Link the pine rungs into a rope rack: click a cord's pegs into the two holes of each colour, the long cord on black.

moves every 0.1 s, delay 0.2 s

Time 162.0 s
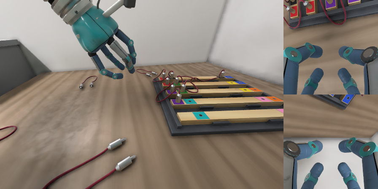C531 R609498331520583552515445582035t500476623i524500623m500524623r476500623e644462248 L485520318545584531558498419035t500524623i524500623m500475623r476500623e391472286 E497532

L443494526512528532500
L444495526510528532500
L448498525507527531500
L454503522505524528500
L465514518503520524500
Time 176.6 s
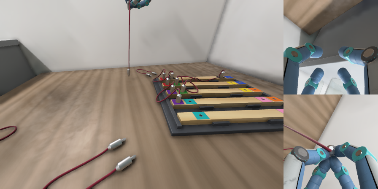C531 R498479366436566539504452588001t500489621i514500623m500503618r495500619e582478303 L379498318474583550521556420034t500524623i524500623m500476623r476500623e359441229 E497532

R553499520493512507500e528502492
R555498520493512507500
R555498520494512507500
R554499520494512507500
R553499520493511507500
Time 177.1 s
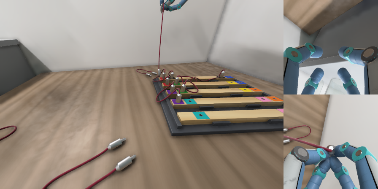C531 R525479376437564544527465590001t500489621i514500623m500503618r495500619e594479300 L379498318474583550521556420034t500524623i524500623m500476623r476500623e359440229 E497532

R555499520494512507500
R554498519496513504500
R554498519497515500500
R553498519500518495500
R551498519503520492500
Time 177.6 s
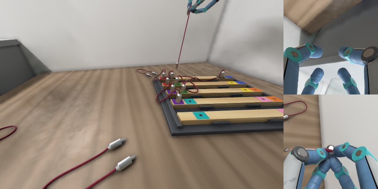C531 R555479388440562551550479584001t500489621i514500623m500503618r495500619e602477297 L379498318474582550521556420034t500524623i524500623m500476623r476500623e359440229 E497532

R548498518505520491500
R545498516506519491500e510494495
R540499514505516494500e508493496
R535502512504514500500e505498498
R531512510500513512500
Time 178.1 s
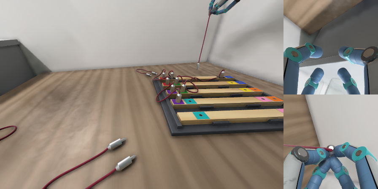C531 R583479399470564571573468560001t500489621i514500623m500503618r495500619e607473295 L379498318474582550521556420034t500524623i524500623m500476623r476500623e359440229 E497532

R525522506496512522500
R512525496491511524500
R499523483487510522500
R486517471483506521500
R478512464481502521500
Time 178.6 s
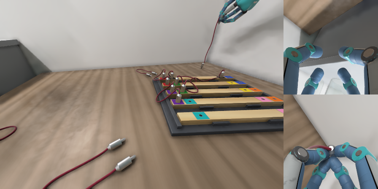C531 R597489402472562573592495540001t500489621i514500623m500503618r495500619e610478293 L379498318474583550521555420034t500524623i524500623m500476623r476500623e359440229 E497532

R471509460482500518500t500532471i456500450m500466460r534500460
R469509459484501513500t500533469i455500447m500465457r535500457
R469510458487502513500
R473512457491503514500
R487516460495504510500e525522469
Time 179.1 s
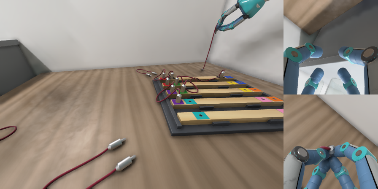C531 R583497381453570554588536530000t500489621i514500623m500503618r495500619e618487285 L379498318474583550521556420034t500524623i524500623m500476623r476500623e359440229 E497532

R503520465497505506500
R520526470498505504500
R534530474498504503500
R541532474498503503500
R542533474499503503500
